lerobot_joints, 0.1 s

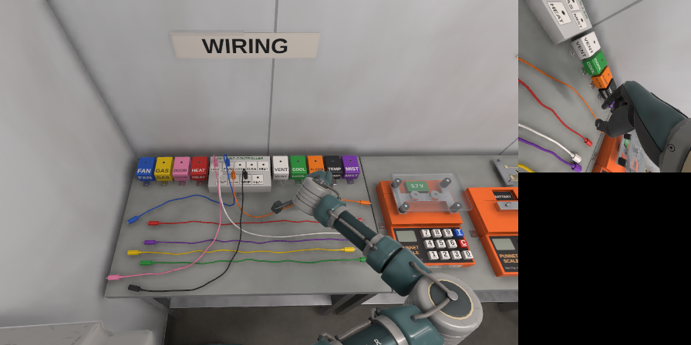R joints 81 72 -96 108 39 -65 37, 545 -387 107, -2 -49 -87, 100 7 -6, 13, tips 15 27 124, 15 66 125, 6 44 74, -10 41 66, -21 39 59. Torso joints 688. Base. Camera 114 -176 910, 54 -2 -84, -2 -100 1
{"j1.pos": 81.5, "j2.pos": 71.6, "j3.pos": -96.4, "j4.pos": 107.9, "j5.pos": 39.1, "j6.pos": -65.5, "j7.pos": 37.0, "grip.pos": 13, "thumb_x.pos": 14.9, "thumb_y.pos": 27.3, "thumb_z.pos": 124.5, "index_x.pos": 14.8, "index_y.pos": 66.2, "index_z.pos": 125.4, "middle_x.pos": 6.3, "middle_y.pos": 43.8, "middle_z.pos": 74.1, "ring_x.pos": -9.8, "ring_y.pos": 40.7, "ring_z.pos": 65.8, "little_x.pos": -21.0, "little_y.pos": 39.3, "little_z.pos": 59.2, "t1.pos": 687.8, "forward.pos": 0.0, "left.pos": 0.0, "turn_left.pos": 0.0}

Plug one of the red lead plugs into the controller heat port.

{"j1.pos": 78.0, "j2.pos": 73.3, "j3.pos": -98.7, "j4.pos": 109.9, "j5.pos": 27.3, "j6.pos": -69.0, "j7.pos": 41.3, "grip.pos": 13, "thumb_x.pos": 14.8, "thumb_y.pos": 27.4, "thumb_z.pos": 124.5, "index_x.pos": 14.6, "index_y.pos": 65.9, "index_z.pos": 125.3, "middle_x.pos": 6.2, "middle_y.pos": 43.3, "middle_z.pos": 73.8, "ring_x.pos": -9.9, "ring_y.pos": 40.4, "ring_z.pos": 65.2, "little_x.pos": -21.5, "little_y.pos": 39.3, "little_z.pos": 58.6, "t1.pos": 687.8, "forward.pos": -0.1, "left.pos": -0.1, "turn_left.pos": 0.0}
